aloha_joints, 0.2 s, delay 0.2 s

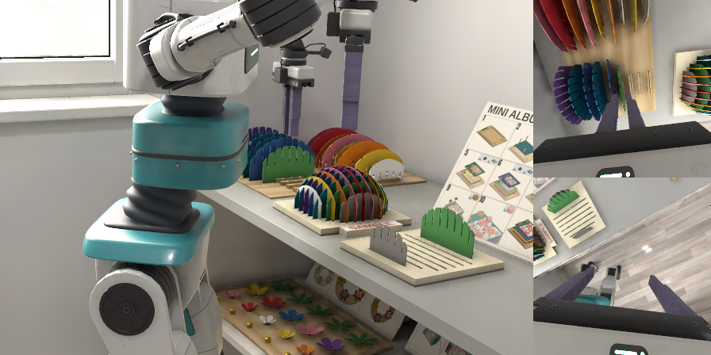R joints 116 52 -84 122 119 -104 74, 329 -200 325, 0 0 -100, 0 -100 0, 128. L joints 85 125 -90 116 91 -84 25, 182 576 138, 1 0 -100, 57 -82 0, 18. Torso joints 385. Base. Camera 334 -1607 573, -9 96 -25, 99 11 4
[1.480, 2.183, -1.575, 2.017, 1.583, -1.471, 0.438, 0.14, 2.033, 0.909, -1.458, 2.125, 2.076, -1.811, 1.296, 1.00, 0.385, 0.000, 0.000, 0.000]

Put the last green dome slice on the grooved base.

[1.462, 2.163, -1.684, 2.006, 1.539, -1.355, 0.448, 0.14, 2.032, 0.909, -1.458, 2.126, 2.076, -1.811, 1.296, 1.00, 0.385, 0.000, 0.000, 0.000]
